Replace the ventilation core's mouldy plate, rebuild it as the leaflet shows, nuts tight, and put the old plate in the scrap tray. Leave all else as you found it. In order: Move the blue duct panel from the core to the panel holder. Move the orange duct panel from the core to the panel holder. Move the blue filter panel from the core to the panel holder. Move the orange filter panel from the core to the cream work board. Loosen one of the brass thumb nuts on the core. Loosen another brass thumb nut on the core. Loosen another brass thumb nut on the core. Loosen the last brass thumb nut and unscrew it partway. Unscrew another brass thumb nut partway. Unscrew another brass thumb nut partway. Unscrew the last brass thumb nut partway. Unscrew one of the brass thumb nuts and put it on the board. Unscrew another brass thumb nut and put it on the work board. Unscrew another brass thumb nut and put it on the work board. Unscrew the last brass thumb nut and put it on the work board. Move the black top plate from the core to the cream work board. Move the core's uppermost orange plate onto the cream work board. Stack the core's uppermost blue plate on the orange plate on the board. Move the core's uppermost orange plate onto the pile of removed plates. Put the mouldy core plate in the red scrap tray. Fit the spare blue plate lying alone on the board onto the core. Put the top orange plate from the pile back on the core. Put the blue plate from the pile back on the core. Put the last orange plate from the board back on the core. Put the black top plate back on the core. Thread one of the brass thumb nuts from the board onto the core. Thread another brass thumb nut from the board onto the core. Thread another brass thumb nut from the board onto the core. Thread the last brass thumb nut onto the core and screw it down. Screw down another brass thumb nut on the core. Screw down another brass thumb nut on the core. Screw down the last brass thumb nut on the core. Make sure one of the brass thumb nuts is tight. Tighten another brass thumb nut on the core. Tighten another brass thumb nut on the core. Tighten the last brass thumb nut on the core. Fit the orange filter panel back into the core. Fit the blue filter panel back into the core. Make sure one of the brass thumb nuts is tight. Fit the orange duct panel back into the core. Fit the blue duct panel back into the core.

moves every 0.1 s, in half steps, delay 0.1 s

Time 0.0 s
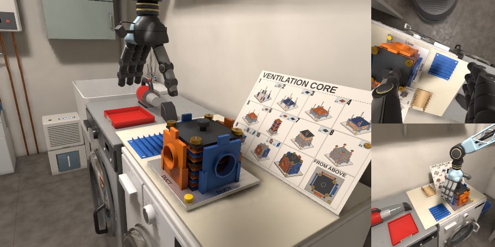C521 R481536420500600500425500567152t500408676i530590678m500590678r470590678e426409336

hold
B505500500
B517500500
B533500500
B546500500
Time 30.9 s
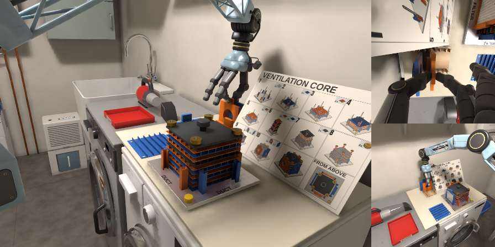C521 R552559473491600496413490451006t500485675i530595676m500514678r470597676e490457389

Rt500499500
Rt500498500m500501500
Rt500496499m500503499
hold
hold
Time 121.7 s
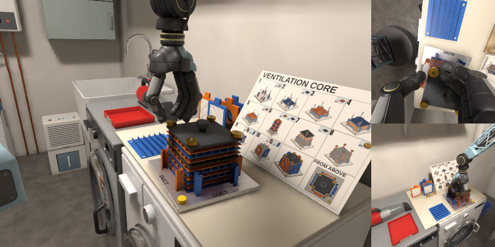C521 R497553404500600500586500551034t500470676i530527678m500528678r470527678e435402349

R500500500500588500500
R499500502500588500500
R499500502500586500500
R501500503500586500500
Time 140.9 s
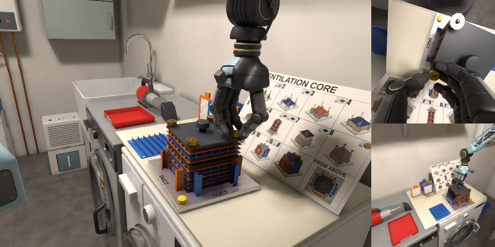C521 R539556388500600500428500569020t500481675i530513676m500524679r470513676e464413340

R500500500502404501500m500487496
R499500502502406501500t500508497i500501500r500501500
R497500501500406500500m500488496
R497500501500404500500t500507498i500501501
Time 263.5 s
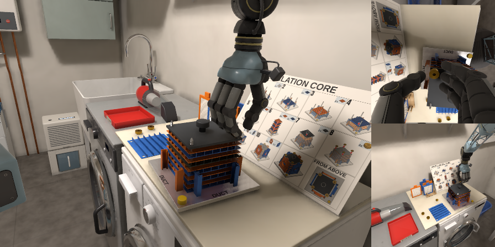C521 R540553388500600500410500455034t500470675i530527678m500528678r470527678e446417382

hold
R497506501t500502500i500497500m500496500r500497500
R496512500t500506500i500495500m500495500r500494500
R497514501t500509500m500495500r500491500
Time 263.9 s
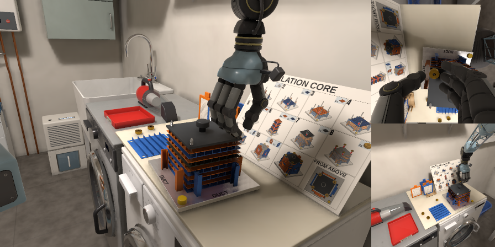C521 R540553388500600500410500455033t500470675i530527678m500527678r470527678e446417382

R500512500t500504500i500495500m500495500r500496500
R500508500t500504500i500495500m500499500r500496500
R500504500501496498500t500499500i500501500r500501500
R499502502501480498500t500504499i500499500m500497499r500498500
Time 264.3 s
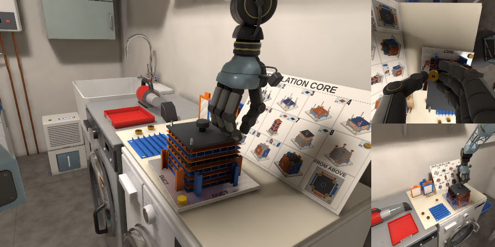C521 R539556388500600500411500455023t500477675i530520678m500523679r470520678e447418382

R499500502500458500500t500508497i500497499m500493498r500496499
R500500500500432500500t500512496i500495498m500492497r500494498
R500500500500414500500t500510496
R498500499500406500500t500510497i500497499m500491497r500497499
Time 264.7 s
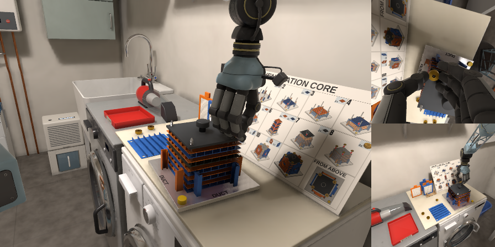C521 R539556389500600500428500431021t500479675i530518677m500523678r470516677e448416379

R497500501500404500500
R498498499500404500500
R498500499500404500500i500499500m500489497r500499500
R498500499501404498500
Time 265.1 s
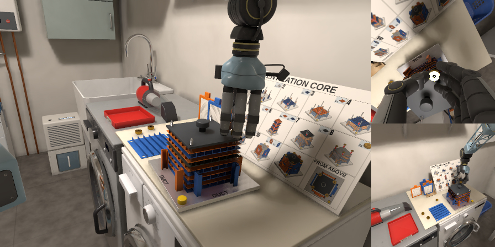C521 R539556389500600500490500400021t500480675i530515676m500524678r470514676e450414372

R498500496501406498500i500499500
R499500497500406500500
R499500497500404500500
R499500497500404500500t500510497r500499500
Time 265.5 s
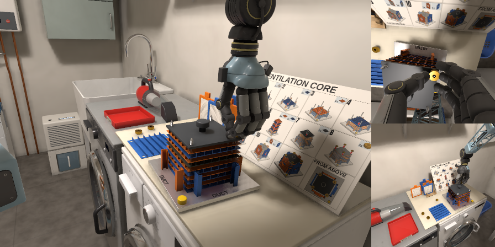C521 R538556389500600500558500418021t500480675i530514676m500524678r470513676e452413365

R499500497500404500500
R501500498500406500500
R501500498500408500500
R501500498500408500500e516498465
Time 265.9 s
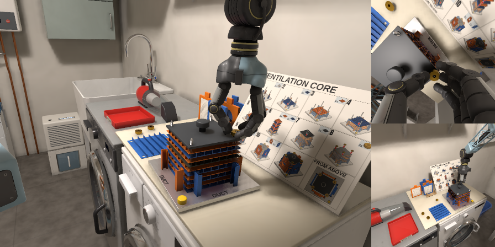C521 R538556388500600500597500476020t500480675i530514676m500524678r470512676e455412359

R501500498500408500500
R502500497500410500500
R501500498500410500500i500499500m500487497
R501500498500410500500
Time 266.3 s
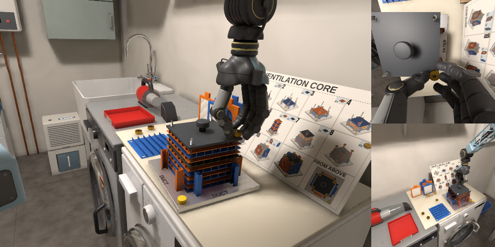C521 R538556388500600500590500543020t500480675i530514676m500524679r470512676e458411352

R503502499500410500500
R502502501500408500500
R503502499500408500500
R501502498500406500500
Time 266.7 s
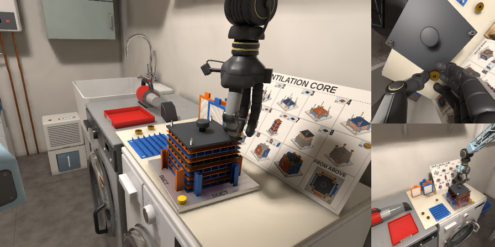C521 R539556388500600500543500590020t500481675i530513676m500524679r470512676e460412346

R500502500500404500500
R500502500500404500500t500508497
R502502501499406502500
R501502503499406502500
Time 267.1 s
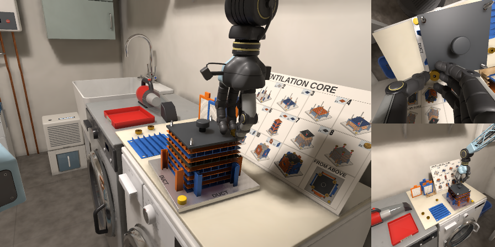C521 R539556387501600500474500597020t500481675i530513676m500524679r470512676e463412340

R499502502500404500500
R499502502500404500500
R499502502500404500500
R499502502500406500500
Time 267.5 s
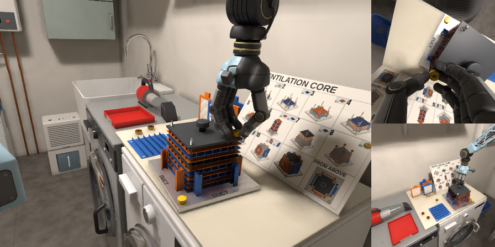C521 R539556388500600500417500556020t500480675i530513676m500524679r470512676e467414334

R498502499500406500500e520512461
R497502501500404500500
R497502501500404500500
R497502501500404500500
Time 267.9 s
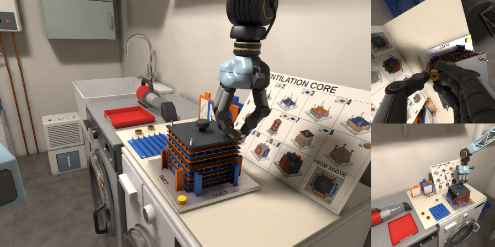C521 R540556388500600500401500488020t500480675i530513676m500524679r470512676e471417326

R498502499500410500500
R498502499500442500500
R498502499500478500500
hold
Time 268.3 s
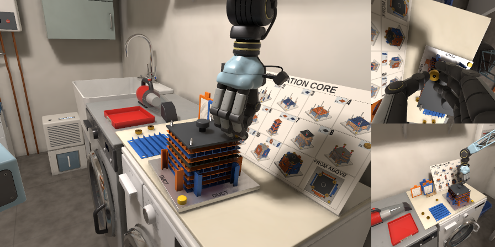C521 R539556389500600500425500433020t500480675i530513676m500524679r470512676e475420320

hold
Rt500505498m500493498
R499500497t500501500m500499500e504506489
Rt500499500i500501500m500501500r500501500e506508485
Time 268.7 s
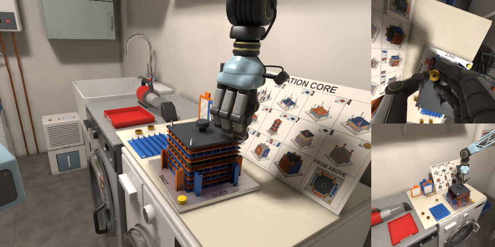C521 R539556389500600500426500432021t500480675i530513676m500524679r470512676e475420319

R499500497500500500500
Rt500500499i500502500m500501500r500502500
Rt500500499i500502500m500502500r500502500
Rt500496499i500505500m500505499r500505500
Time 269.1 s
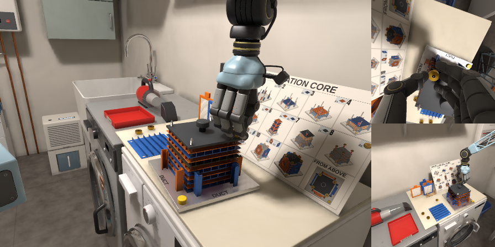C521 R539556388500600500426500432024t500477676i530515676m500525679r470513676e476421317

Rt500492500i500510501m500505499r500511501
Rt500491500i500510501m500503499r500511501
Rt500495501i500508502m500499500r500509502
Rt500499501
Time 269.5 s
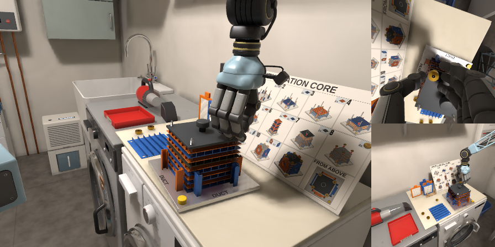C521 R539556388500600500426500432036t500470675i530524677m500529678r470524677e476421317

Rr500503501
Rt500501500i500501500
R500502500i500501500e507506492
Re510508490
R500502500
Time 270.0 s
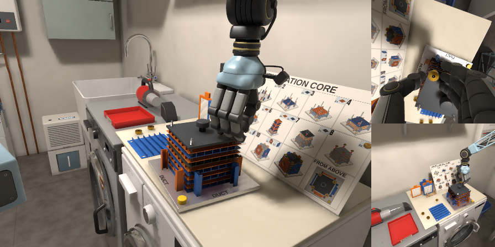C521 R539556388500600500426500432034t500470676i530527678m500528679r470527678e476421317

hold
R499500502
hold
hold
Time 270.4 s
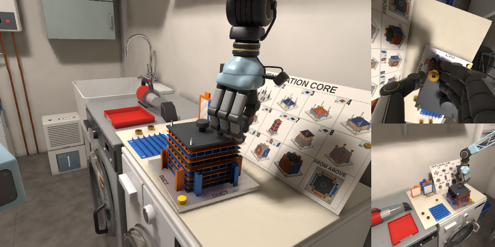C521 R539556388500600500426500432034t500470676i530527678m500528679r470527678e477421316

Re505506491
R500502500e511510485
R501506498e512512484
R501508498e513512485
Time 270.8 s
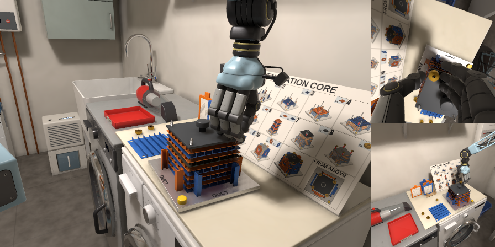C521 R539557388500600500426500432034t500470676i530527678m500528679r470527678e478423315

R500500500e500500500
hold
R499500502m500501500
hold
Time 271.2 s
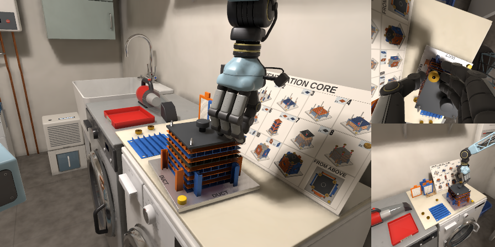C521 R539557388500600500426500432034t500470676i530527678m500527678r470527678e479423314

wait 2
Ri500499500m500499500
Rt500504500i500496500m500496500r500496500
Rt500505500i500495500m500495500r500495500
Rt500505500i500495500m500495500
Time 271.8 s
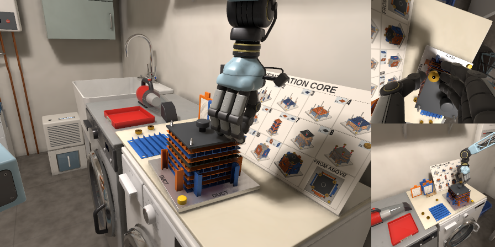C521 R539557388500600500426500432032t500471676i530526678m500527678r470527678e478423314

Rt500505500i500495500m500495500r500495500
Rt500505500i500495500m500499500r500495500
Rt500505500
Rt500503499i500499500m500497499r500500499
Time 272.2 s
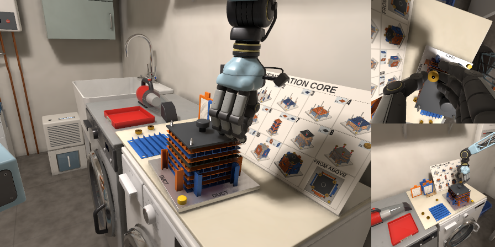C521 R539557388500600500426500432024t500476676i530520678m500523678r470520678e478423314

Rt500506497i500498499m500494498r500499499
Rt500509496i500497498m500491497r500497498
Rr500497499
Rt500509497i500497499m500490497r500496499
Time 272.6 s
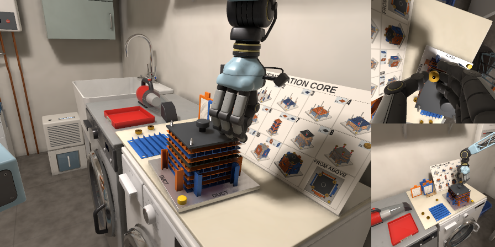C521 R539557389500600500426500432021t500479675i530517677m500524678r470518677e478423314

Rr500498500
hold
Ri500499500
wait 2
R498496499
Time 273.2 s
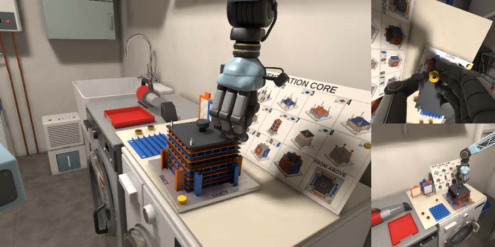C521 R539557389500600500426500432021t500479675i530514676m500524678r470515676e479423314

R498494499e502504489
R498494499e504504489
Re503502495
hold
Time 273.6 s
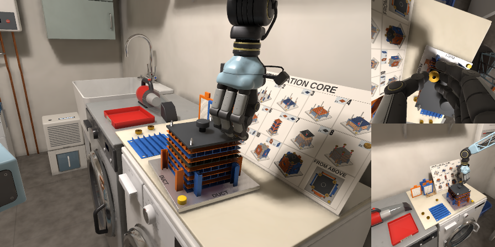C521 R539556388500600500426500432021t500479675i530514676m500524678r470515676e479424312

hold
R500484500e499504486
R501468498500502500500e499504474
R506464494500512500500e493498480
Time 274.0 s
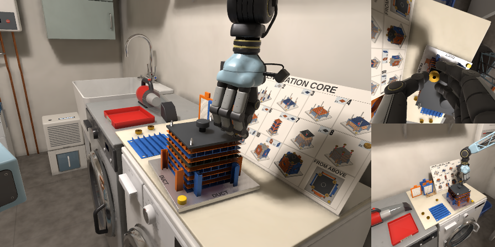C521 R539554389500600500426500432021t500480675i530514676m500524678r470515676e479424311

R515470490500522500500i500499500m500488497r500499500
R530480480500538500500
R547490467500552500500
R559512458500566500500
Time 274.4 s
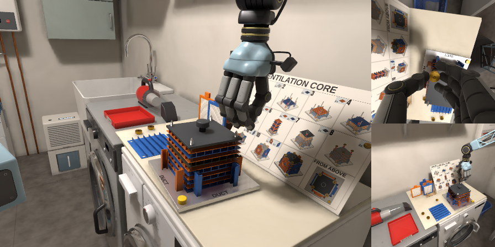C521 R544548385501600500413500450021t500480675i530513676m500524679r470514676e477423309

R567534456500576500500
R564558456500586500500
R558576460500592500500
R552588463500594500500
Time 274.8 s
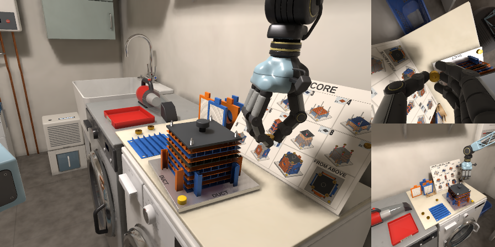C521 R557557376499600500400499507021t500480675i530513676m500524679r470514676e481426312

R547590467499592497500
R539584472499584497500
R532574477499574497500
R524564482498562499500t500508498m500487496
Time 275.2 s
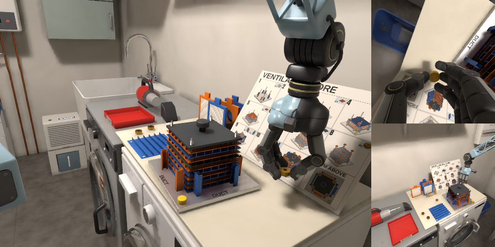C521 R567576369500600500425499566021t500480675i530513676m500524679r470514676e491434318

R516558488500550500500
R507546495501528498500
R501534498
R498516499
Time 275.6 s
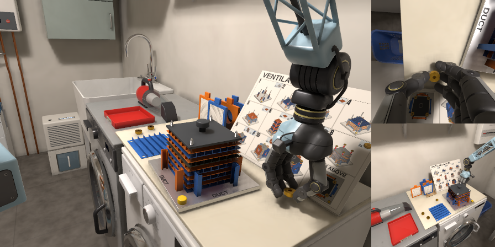C521 R570587367500600500448499585021t500480675i530513676m500524679r470514676e496440323

R497506501i500499500m500486496r500499500
hold
hold
hold
hold
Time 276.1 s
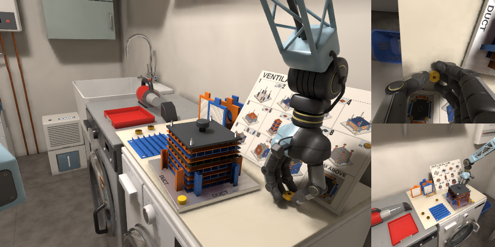C521 R570589367500600500448500585021t500480675i530512676m500524679r470513676e497440323

R500500500t500507498
R500504500
R500508500
R500510500t500507498i500501500m500487496
R500510500m500488497r500501501
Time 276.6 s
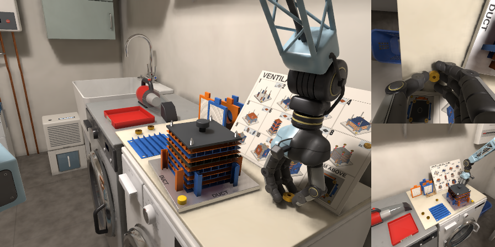C521 R570590367500600500448500585021t500479676i530512676m500524679r470513676e498441324

R500510500t500506498
R500508500m500489496
R500508500t500505498i500501501m500489496
R500500500m500490497r500501500
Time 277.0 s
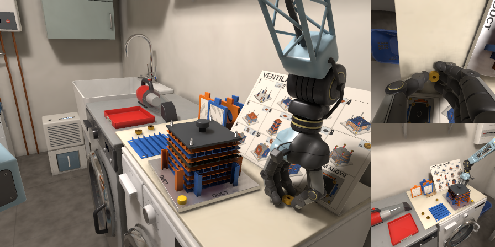C521 R570592367500600500447500585021t500479676i530513676m500523679r470514677e498442324

hold
hold
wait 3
Rt500504499m500493498
Rt500501500m500498500
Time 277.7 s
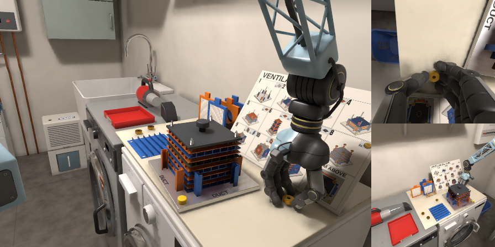C521 R570592367500600500447500585021t500479676i530514677m500523679r470515677e498442324

Rt500499500m500501500
Ri500501500r500501500
Rt500499500i500502500m500501500r500502500
Rm500501500
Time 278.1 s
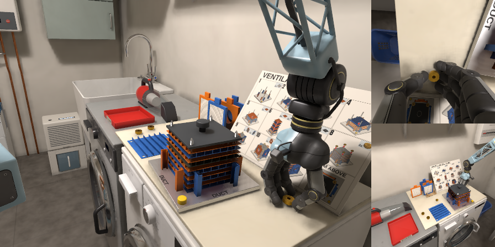C521 R570592367500600500448500585024t500477676i530514677m500525679r470516677e498442324

Rt500497500i500504500m500504500r500504500
Rt500492499i500510500m500508499r500509500
Rt500488499i500513501m500511499r500512501
Ri500513501r500512501
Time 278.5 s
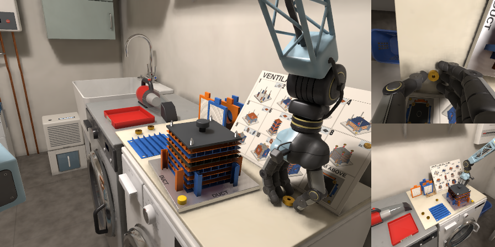C521 R570592367500600500447500585033t500473676i530521677m500529679r470522677e498442324

Rt500494500i500509501m500503500
Rm500499500r500505500
R500494500m500497500
R500476500m500498500
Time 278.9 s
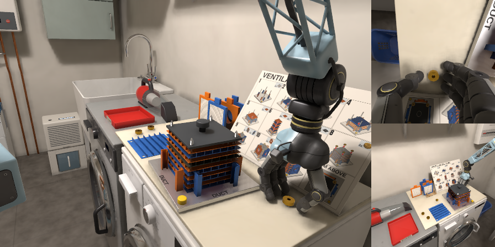C521 R570592367500600500447500585045t500465676i530532678m500534678r470532678e498442324

R497454501
R487434506500502500500
R476422514502504501500
R467410520502506501500
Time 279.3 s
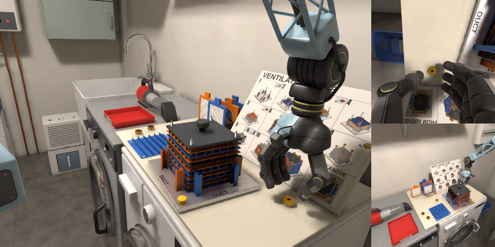C521 R568581368500600501448500586044t500465676i530532678m500533678r470533678e494437323

R458404524502506504500
R452402528502506504500
R449406528502506504500
R441414535
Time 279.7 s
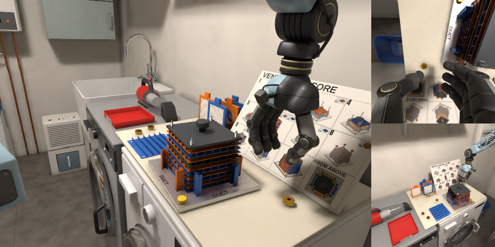C521 R559560373500600502452498588044t500465676i530532678m500533678r470533678e481424324

R430428541502504504500
R417446547502506504500
R412464548502506504500
R410478552503506502500
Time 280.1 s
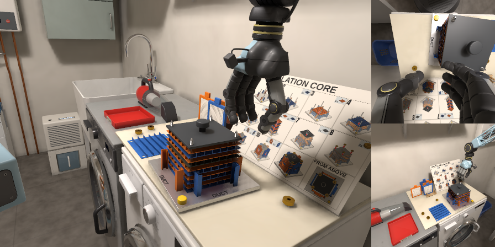C521 R544546382499600504456496590044t500465676i530532678m500533678r470533678e466413326

R414486549503506502500
R422492543502504504500
R434496538
R447502532501502503500
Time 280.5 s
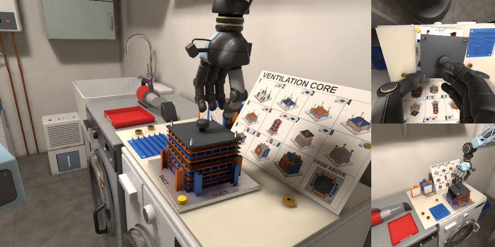C521 R526543392498600506459494591044t500465676i530532678m500533678r470533678e454407330

R458508524502504501500
R477518512e504502498
R491524504e516506496
hold
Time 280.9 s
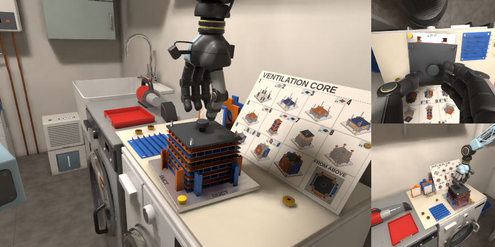C521 R518546396498600506461493592044t500465676i530532678m500533678r470533678e451406332

R500504500
hold
hold
hold
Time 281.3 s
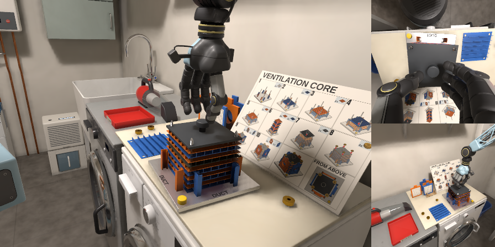C521 R518547396498600506461493592044t500465676i530532678m500533678r470533678e452406331

R499502502
R499516502502500501500
R497532501
R498536499
